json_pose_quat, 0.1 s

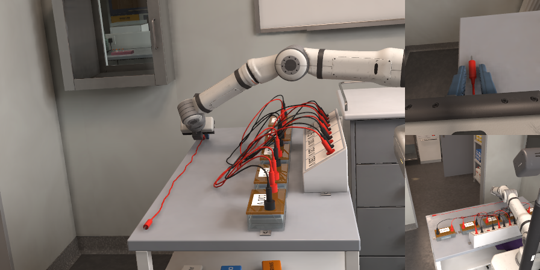R 803 -279 15, 4 -82 -57, -100 -4 0, 20. Camera 351 1624 516, 22 -94 -25, -97 -21 -9
{"arm": {"position": [0.803, -0.279, 0.015], "rotation": [0.319, 0.642, -0.613, 0.333], "gripper": 0.020}}

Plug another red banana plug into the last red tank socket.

{"arm": {"position": [0.803, -0.279, 0.016], "gripper": 0.000}}
